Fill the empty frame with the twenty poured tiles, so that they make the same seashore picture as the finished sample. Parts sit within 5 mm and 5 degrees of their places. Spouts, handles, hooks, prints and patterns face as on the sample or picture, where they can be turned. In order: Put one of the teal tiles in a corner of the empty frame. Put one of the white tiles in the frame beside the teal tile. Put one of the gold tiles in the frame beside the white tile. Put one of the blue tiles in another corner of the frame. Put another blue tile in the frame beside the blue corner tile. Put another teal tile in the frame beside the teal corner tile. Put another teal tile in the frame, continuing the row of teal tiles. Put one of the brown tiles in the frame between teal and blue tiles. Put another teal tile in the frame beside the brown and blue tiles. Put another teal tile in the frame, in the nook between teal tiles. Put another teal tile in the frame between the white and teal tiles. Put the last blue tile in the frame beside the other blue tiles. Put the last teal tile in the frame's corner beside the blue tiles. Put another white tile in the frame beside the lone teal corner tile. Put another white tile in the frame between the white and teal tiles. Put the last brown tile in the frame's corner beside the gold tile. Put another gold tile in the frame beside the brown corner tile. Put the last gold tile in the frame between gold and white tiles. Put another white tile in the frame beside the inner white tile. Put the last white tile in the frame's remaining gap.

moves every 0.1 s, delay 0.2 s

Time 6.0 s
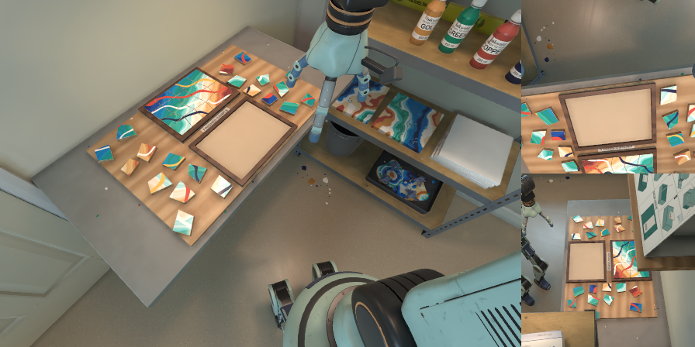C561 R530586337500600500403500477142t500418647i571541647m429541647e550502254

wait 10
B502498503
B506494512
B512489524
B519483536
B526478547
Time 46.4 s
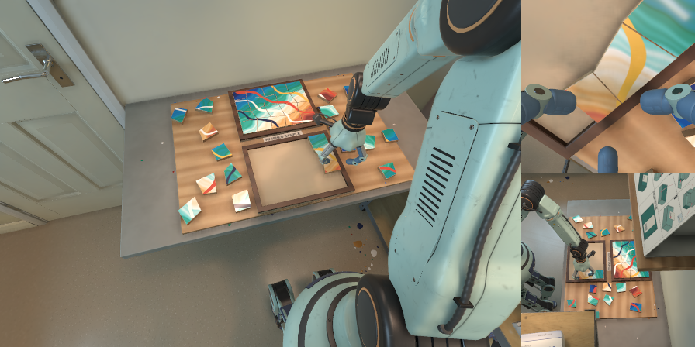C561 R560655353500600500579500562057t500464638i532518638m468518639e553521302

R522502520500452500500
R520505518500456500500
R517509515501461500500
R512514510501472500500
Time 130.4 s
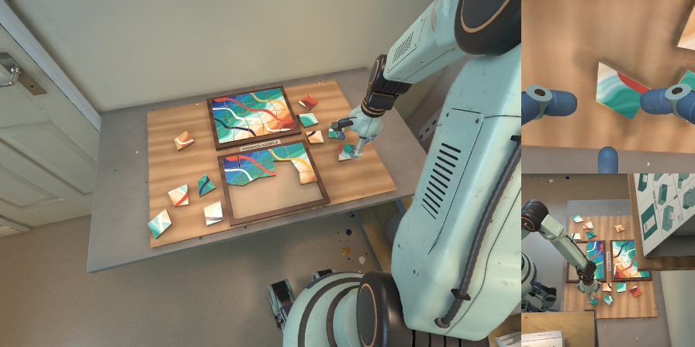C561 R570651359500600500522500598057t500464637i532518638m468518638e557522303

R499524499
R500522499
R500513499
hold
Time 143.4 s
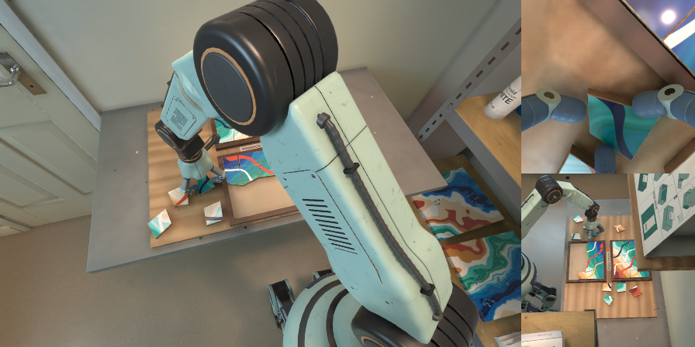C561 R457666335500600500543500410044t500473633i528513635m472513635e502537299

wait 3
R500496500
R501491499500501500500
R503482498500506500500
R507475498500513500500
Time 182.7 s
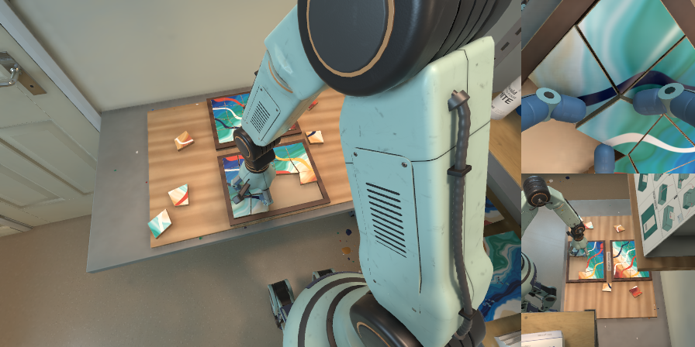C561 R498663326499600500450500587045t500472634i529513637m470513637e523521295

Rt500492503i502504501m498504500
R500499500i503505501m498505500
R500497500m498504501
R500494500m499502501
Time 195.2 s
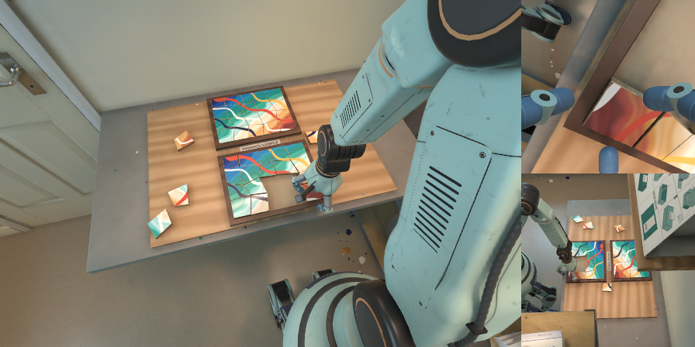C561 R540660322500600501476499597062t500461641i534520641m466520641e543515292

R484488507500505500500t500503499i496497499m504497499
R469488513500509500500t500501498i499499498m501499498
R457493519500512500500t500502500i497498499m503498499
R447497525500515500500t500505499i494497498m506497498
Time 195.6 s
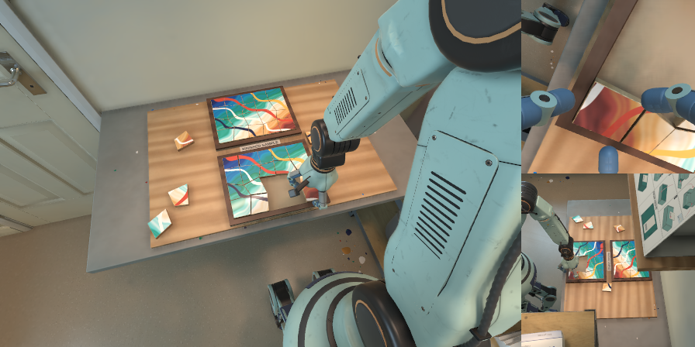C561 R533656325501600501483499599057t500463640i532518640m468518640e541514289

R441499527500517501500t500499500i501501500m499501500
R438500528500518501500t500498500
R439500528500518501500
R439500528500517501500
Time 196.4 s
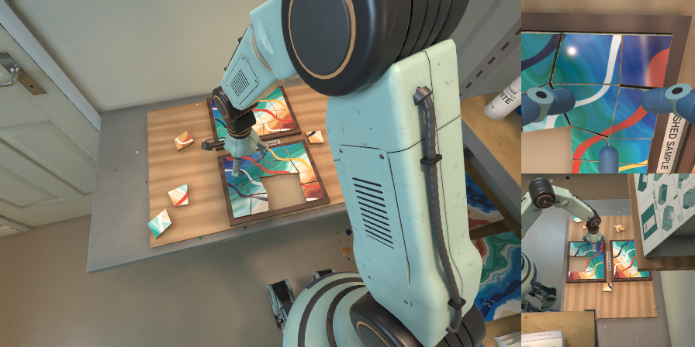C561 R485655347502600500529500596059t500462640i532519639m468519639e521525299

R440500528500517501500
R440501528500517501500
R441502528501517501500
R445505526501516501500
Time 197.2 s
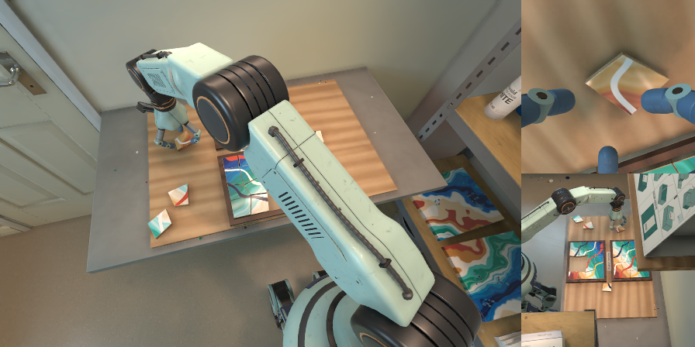C561 R435659369501600499572499570059t500462640i533519639m468519639e492566312

hold
R500500501500500501500
hold
hold
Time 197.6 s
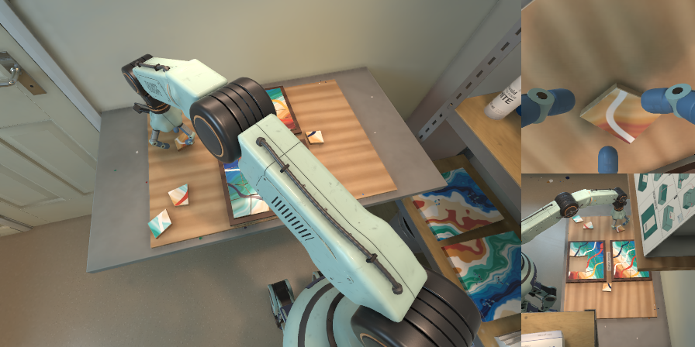C561 R432662371501600500573500568059t500462640i533519639m468519639e490571312

hold
hold
hold
R500500501
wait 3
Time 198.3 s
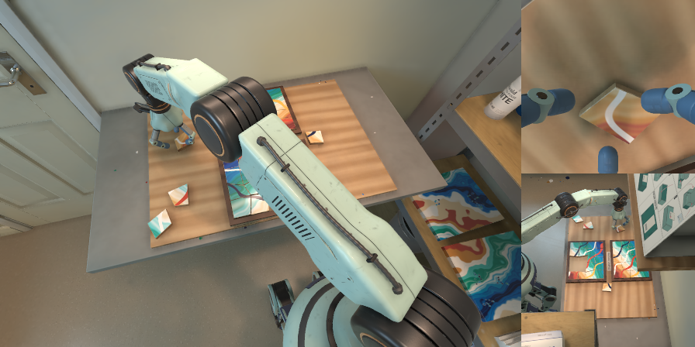C561 R432662371500600500573500568059t500462640i533519639m468519639e491571313

R500503499
R500507499
R500509499
R500509500
R500507500
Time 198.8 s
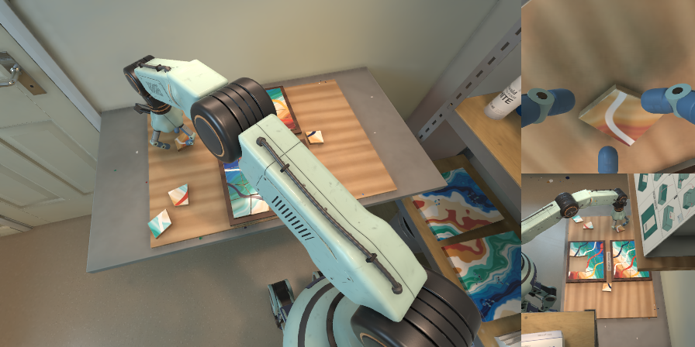C561 R432663371500600500573500568059t500462640i533519639m468519639e490571313

hold
R500501500
hold
hold
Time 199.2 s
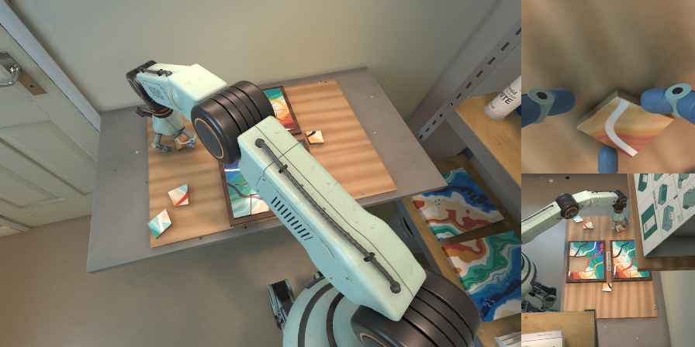C561 R432666371500600500573500568059t500462640i533519639m468519639e490573313

hold
Rt500507495i490494493m510494493
R501499501t500509496i498499500m502499500
Rt500504499i496497499m504498499
Rt500501501i495499500m504499500
Rt500500501i494497498m506498498
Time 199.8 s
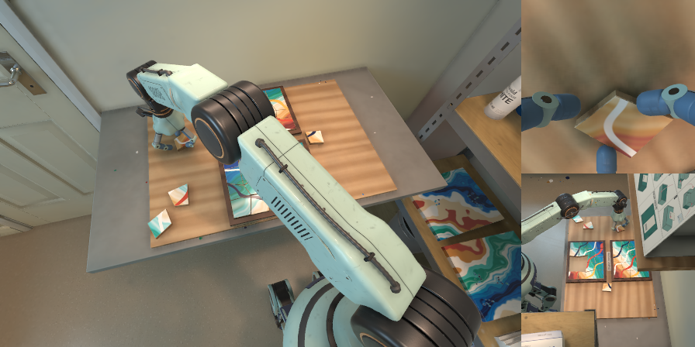C561 R433666371500600500573500568050t500469636i530516638m470516637e490573313

Rt500502498i493497497m507497497
Rt500503498i492497497m508497497
Rt500503498i491497496m509497496
hold
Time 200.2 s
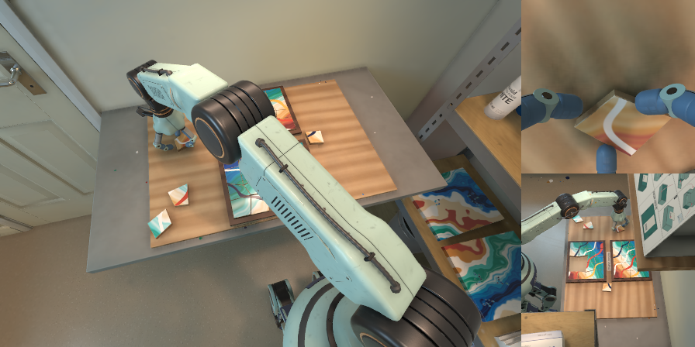C561 R433666371500600500573500568048t500470636i530515638m470515638e490573313

hold
Ri491498497m509498497
hold
hold
R500497500
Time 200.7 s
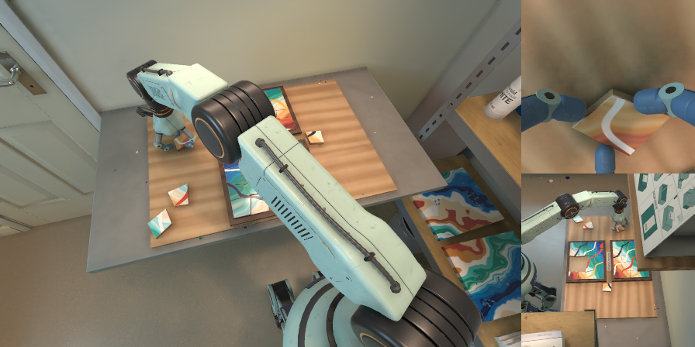C561 R433666371500600500573500568046t500472635i530513637m470514637e490573313

R500493500
R505484497500501500500
R511475493
R524475487500503500500
R537483479500505500500
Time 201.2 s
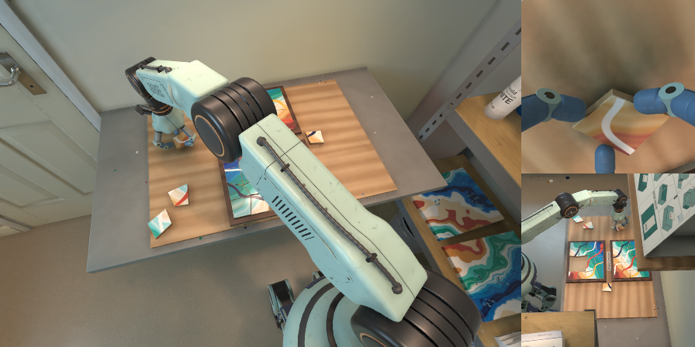C561 R433663370500600500574500568046t500472635i530513637m470514637e491569312

R548492473500506500500
R556497469500507499500
R558500467499508499500
R559501466499508499500
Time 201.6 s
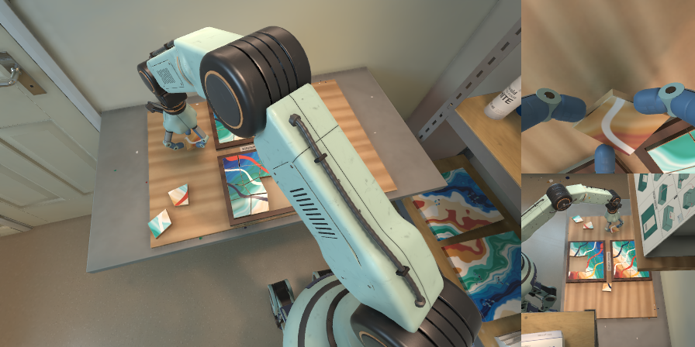C561 R448655362499600501578500563046t500472635i530513637m470514637e501547308

R558501467499508499500
R559501467499508499500
R559501467499507499500
R558501467499507499500
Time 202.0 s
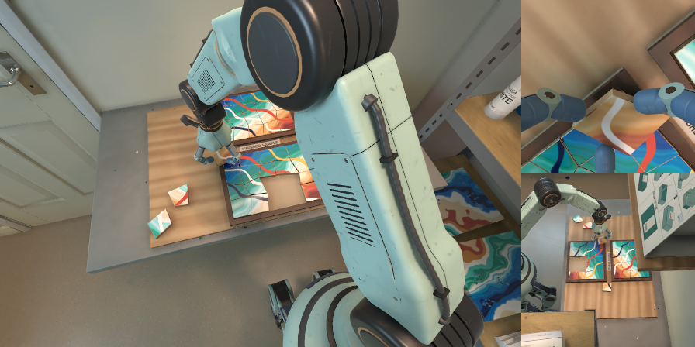C561 R473655348500600501585500553046t500472635i530513637m470514637e514530301

R559501466499508500500
R558501467499508500500
R554503470499507499500
R548505473500506499500
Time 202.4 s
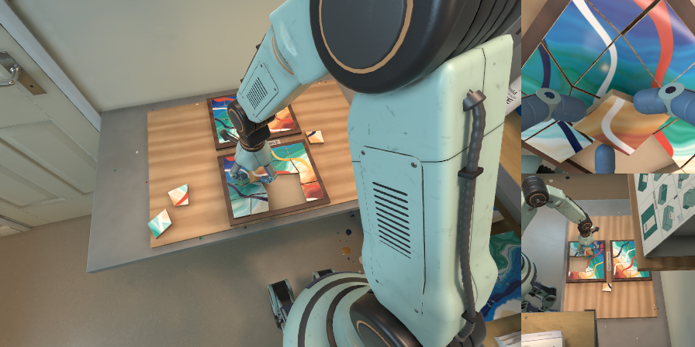C561 R499655334499600500590501543046t500472635i530513637m470514637e527519293

R537508479500505499500
R523510487499503499500
R512508494
R504504498
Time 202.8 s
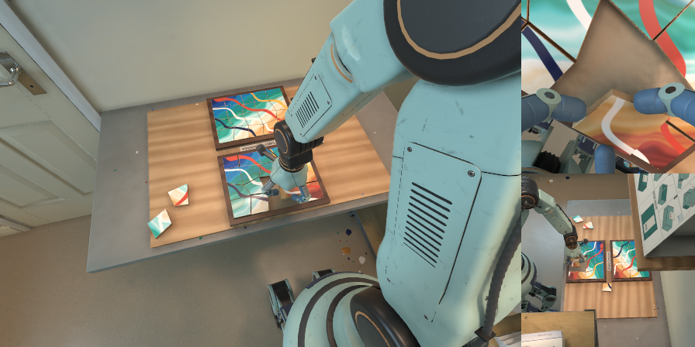C561 R520657322499600500594501534046t500472635i530513637m470514637e536515290

hold
R500500500
hold
hold
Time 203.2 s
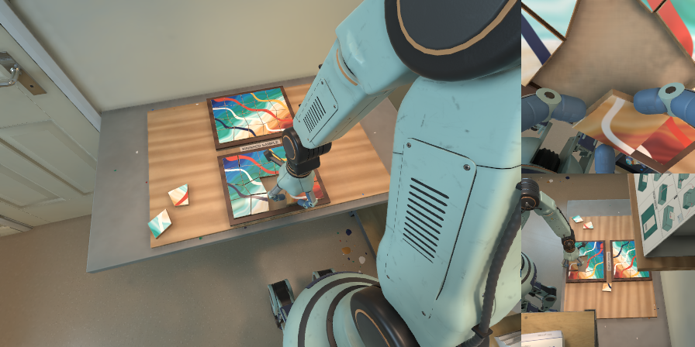C561 R522659321500600500594500534046t500472635i530513637m470514637e536515290

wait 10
R499501500501502499500
R499503500
R499505500500501499500
R500505500
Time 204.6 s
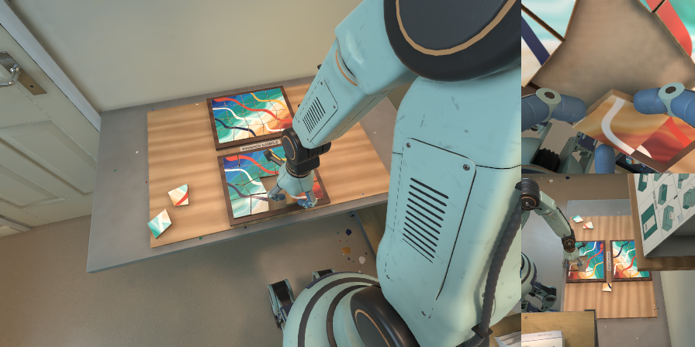C561 R522659321501600500595499532046t500472635i530513637m470514637e535515291

R501505500
R501505499
R501506499
R501505499
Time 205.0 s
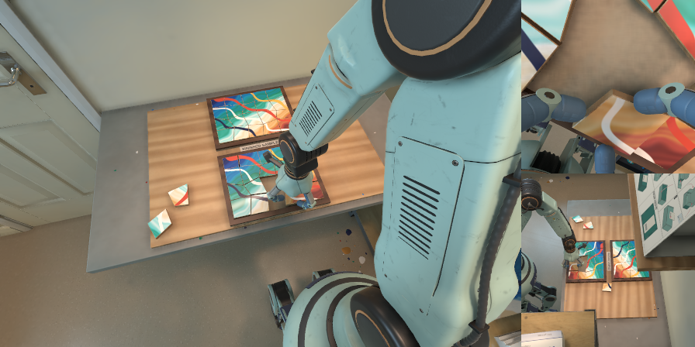C561 R522661321501600500595499532046t500472635i530513637m470514637e535516292

R501503500
hold
R500501500
hold
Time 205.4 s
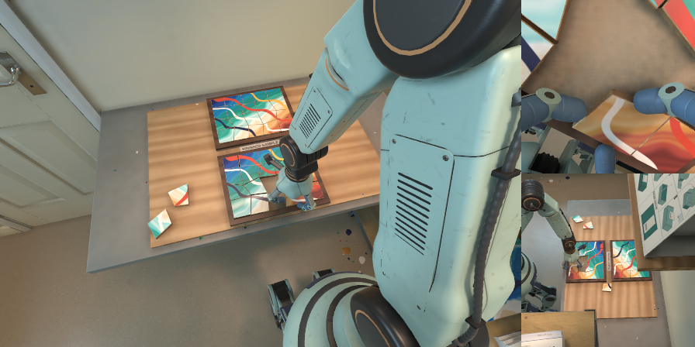C561 R523663321501600500595499532046t500472635i530513637m470514637e534518294

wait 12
R499500500t500499501i492499498m508499498
R498500499t500496502i496501499m504501499
Rt500494502i501504501m499504501
Rt500492503i502505502m498504502
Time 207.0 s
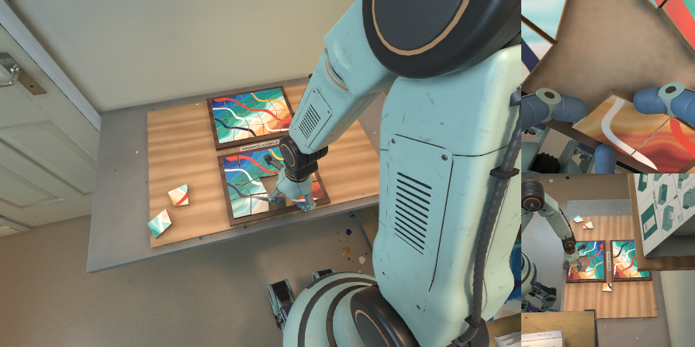C561 R523663321501600500595499532046t500472635i530513637m470514637e534518294

R500498500i502505502m497504502
R500496500i502504501m497503501
R500494500i501502500m499501500
R500493500i501500500
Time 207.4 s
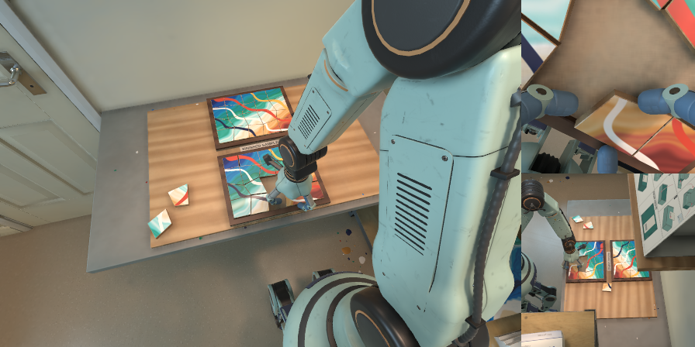C561 R522663320501600500595499532056t500464638i531518639m469518639e534517294

R500495500i500499500
hold
hold
R502492503500495500500
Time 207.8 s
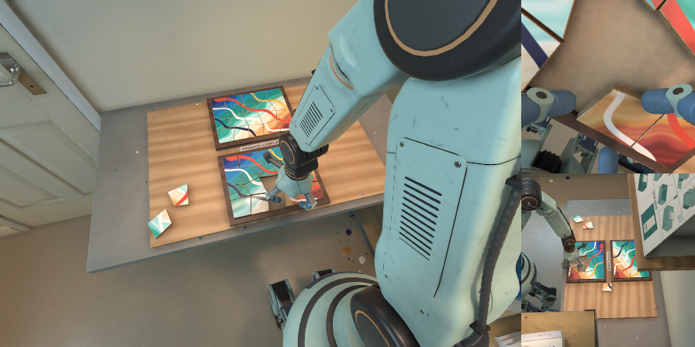C561 R522660320501600500595499532059t500463639i533519639m468519639e535516292

R504484508500489500500
R508486514500479500500
R511492521500469500500
R513496528499460500500
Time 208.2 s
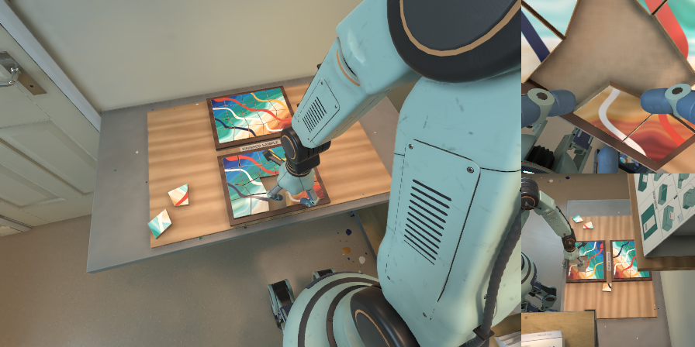C561 R523656323501600500590499543058t500463639i532519639m468519639e537514289

R515499532499454499500
R517500533500451499500
R517500533500451500500
R517499533500452500500
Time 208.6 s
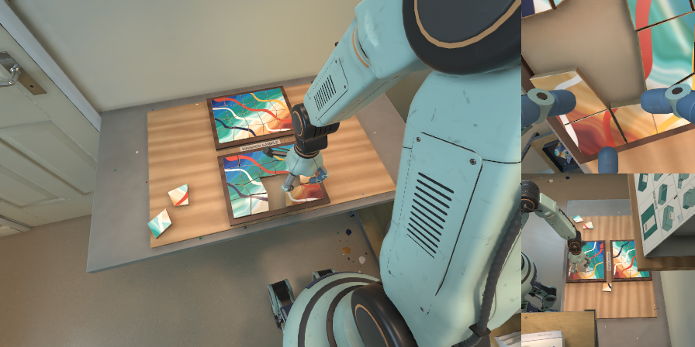C561 R529655335501600500548499588058t500463639i532519639m468519639e540516294

R517499533500451500500
R517500533500451499500
R517500533500451499500
R516500534500450500500
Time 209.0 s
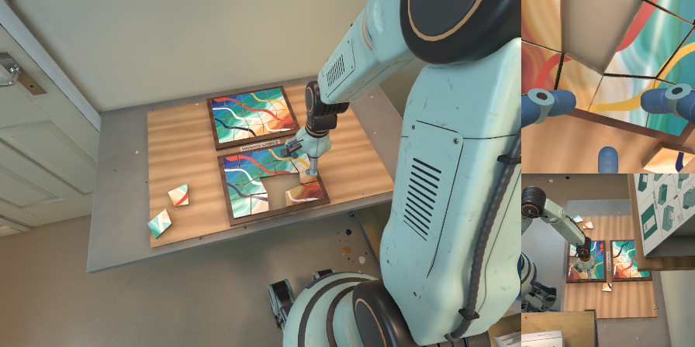C561 R536654348500600500487500599058t500463639i532519639m468519639e543519299

R516500534500451500500
R517500533500451500500
R517501532500452500500
R515504529501457500500
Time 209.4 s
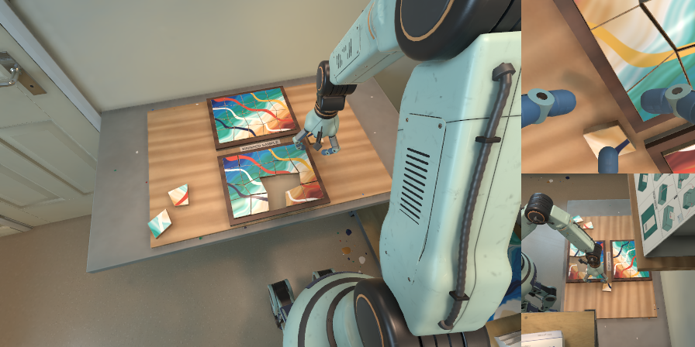C561 R543655363500600500424500565058t500463639i532519639m468519639e546524306

R512508525501463499500
R509513517501474499500
R505517511500484500500
R502511505500492500500
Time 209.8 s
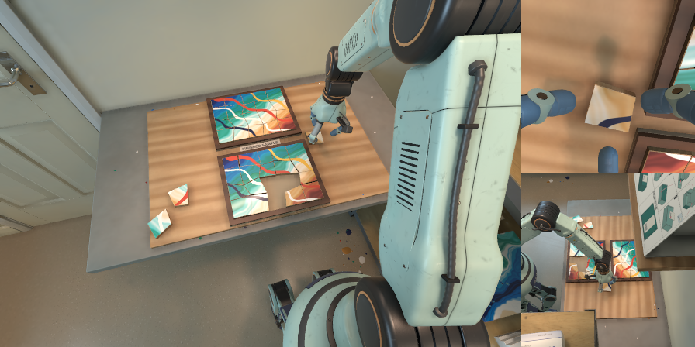C561 R550657376500600500400500501058t500463639i532519639m468519639e549533315

R501504501
hold
hold
R499503501
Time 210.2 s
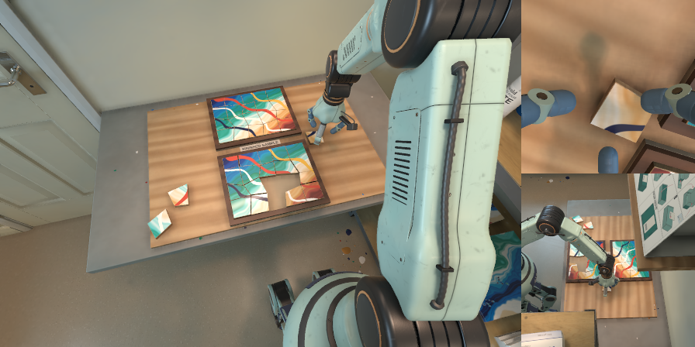C561 R551661378500600500400500491058t500463639i532519639m468519639e549535317

R499507501
R500510500
R500510499
R500507500
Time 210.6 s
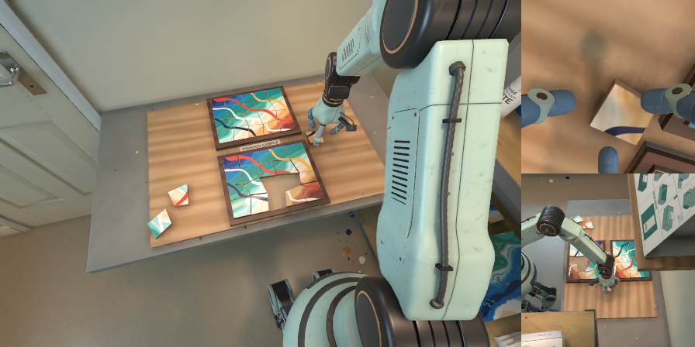C561 R551663378500600500400500491058t500463639i532519639m468519639e549536318

R500503500
R500501500
hold
hold
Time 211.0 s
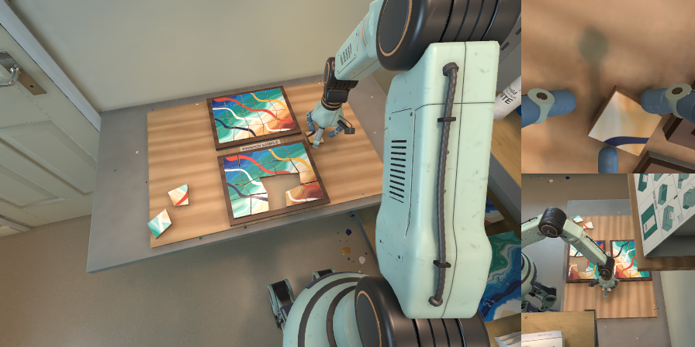C561 R551666378500600500400500491058t500463639i532519639m468519639e549537319

R499500500t500508496i490494494m510494494
Rt500506498i497498499m503498499
R499501500t500504499i495497499m505497499
Ri496499499m505499499
Rt500501499i494498498m506498498
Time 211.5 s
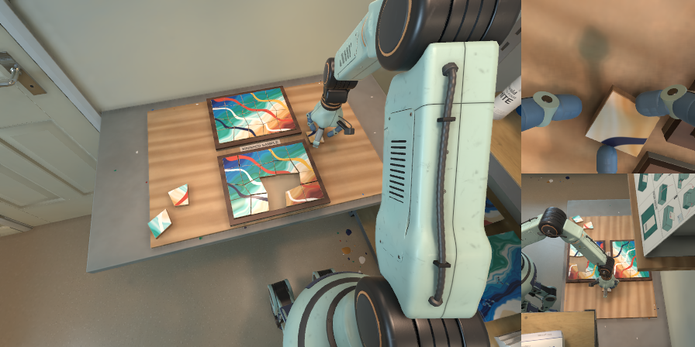C561 R551666378500600500400500491049t500469637i529516637m471516637e549538319

Rt500502499m507497498
R500500500i493497497m507497497
Rt500502499i492497497m508497497
hold
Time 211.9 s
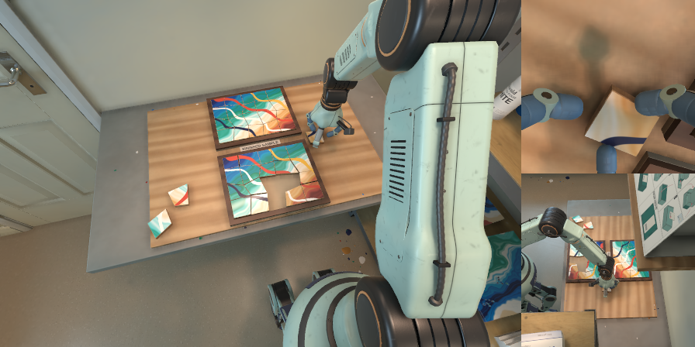C561 R551666378500600500400500491047t500470636i529515637m471515637e549538319

hold
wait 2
R500496500
R499491499500499500500
R494482492500494500500
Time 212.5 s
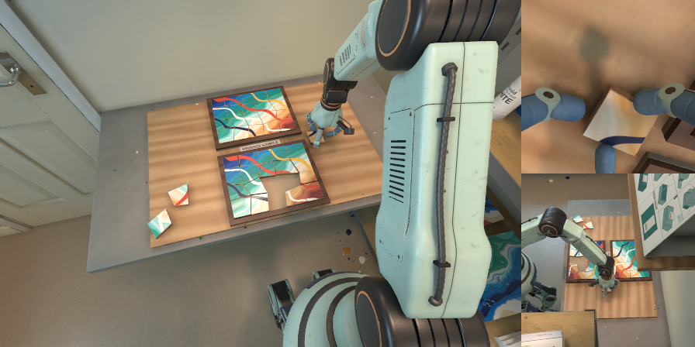C561 R551666378500600500400500491046t500471635i529514637m471514637e549537319

R487475482500486500500
R477478466500474500500
R468487454500463500500
R463495448500458500500
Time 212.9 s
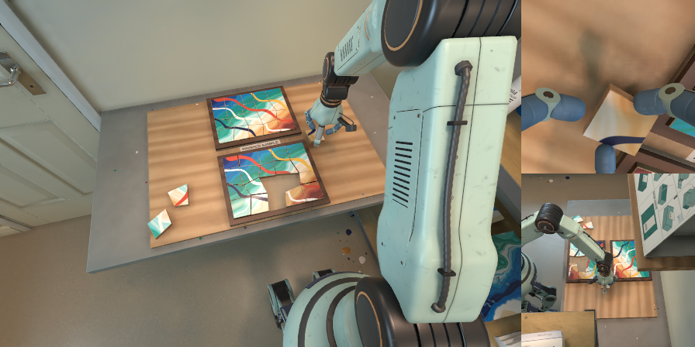C561 R546657372500600500403500476046t500471635i529514637m471514637e546528311

R462499446499456500500
R461501445499456500500
R461501446499456500500
R462503447499457500500
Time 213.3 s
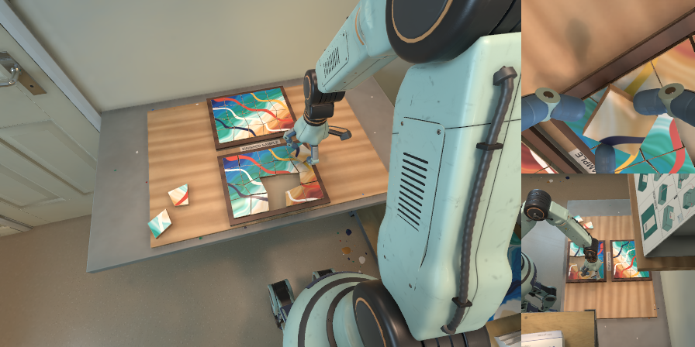C561 R531655350500600501436501423046t500471635i529514637m471514637e539519299

R465506451499460501500
R473509462499469501500
R483510476500480500500
R492507489500491500500
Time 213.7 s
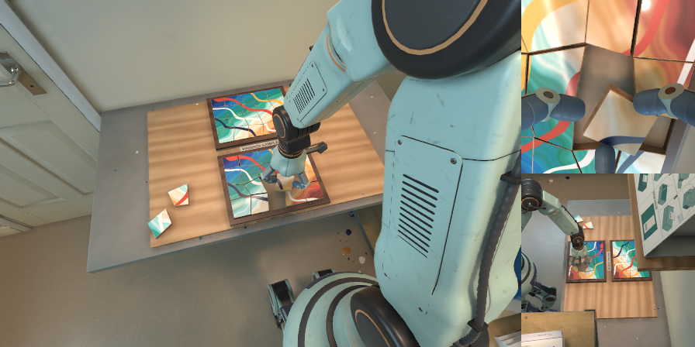C561 R515657328500600501493501400046t500471635i529514637m471514637e533516291

hold
R500501500499500501500
hold
hold
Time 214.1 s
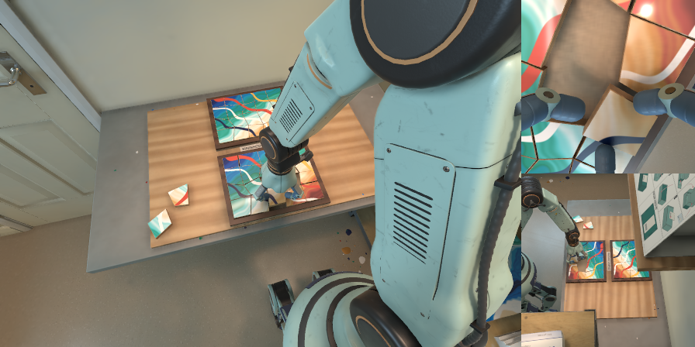C561 R512659323500600501505501400046t500471635i529514637m471514637e531517292

hold
hold
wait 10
R500501500500501500500
R500502500
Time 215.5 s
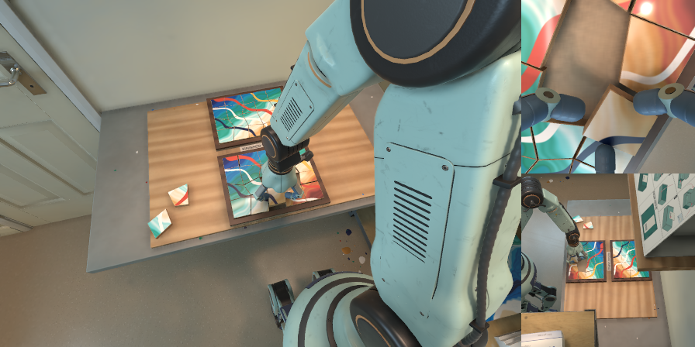C561 R512659323500600500505500400046t500471635i529514637m471514637e531517292

R500504500
R500505499
R500504497
R500503496
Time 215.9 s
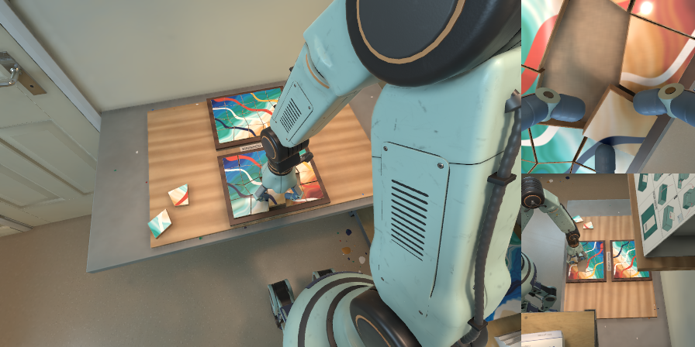C561 R512661323500600500504500400046t500471635i529514637m471514637e531517293

R500503495
R500503497
R500502499
hold
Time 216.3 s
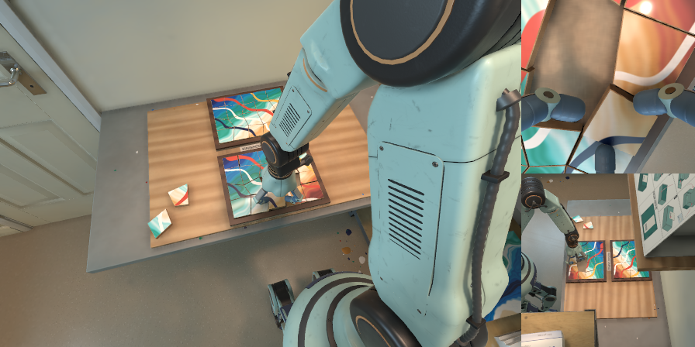C561 R512662322500600500504500400046t500471635i529514637m471514637e530518293

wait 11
Rt500501499
R500500501t500500499i493499498m507499498
Rt500496502i497502499m503501499
R500500501t500493503i501504501m499504501
Rt500493503i503505501m497504501
R500498500m497504501
